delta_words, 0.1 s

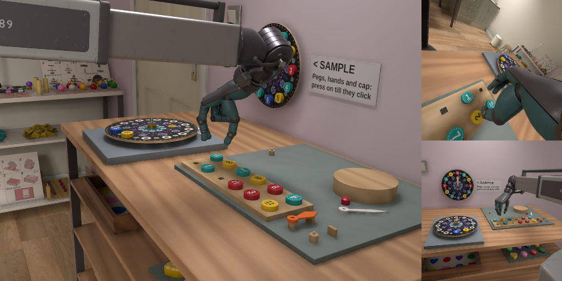R 18 260 941, -2 100 2, -85 -2 53, 39, tips 15 20 122, 23 74 123, 6 74 123, -9 31 79, -18 32 71. Base. Camera 350, 1 27 96, 100 -2 0

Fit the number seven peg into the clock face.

R right 41 down 12 near 36 tipnear 1 cw 6 close 1t500501500i500500500m500500500r500499499l501500501 B500500500
